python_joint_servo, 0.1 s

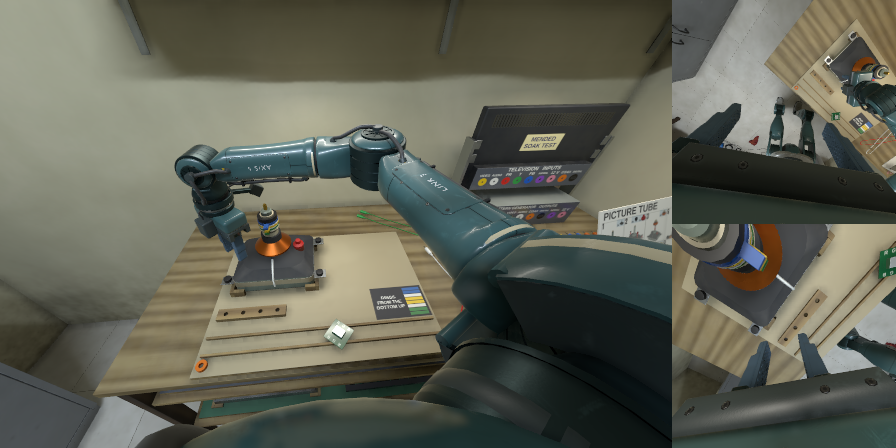R joints 94 17 -97 74 -85 85 127, 538 -65 208, 1 -1 -100, -94 -33 -1, 38. L joints 146 11 -139 47 -31 108 -159, 500 181 565, 0 0 -100, 0 -100 0, 110. Torso joints 422. Base. Head -34 39. Camera 100 -49 582, 64 -44 -62, -57 -82 0
right.servo_j([1.646, 0.296, -1.697, 1.283, -1.486, 1.489, 2.210])
right.gripper.move(0.038)
left.servo_j([2.543, 0.188, -2.427, 0.826, -0.536, 1.887, -2.767])
left.gripper.move(0.110)
torso.move(0.422)
base.move(0.000, 0.000, 0.000)
head.move(-0.602, 0.674)

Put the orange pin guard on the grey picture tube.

right.servo_j([1.598, 0.228, -1.720, 1.338, -1.527, 1.436, 2.258])
left.servo_j([2.543, 0.188, -2.427, 0.826, -0.536, 1.886, -2.767])
head.move(-0.601, 0.674)
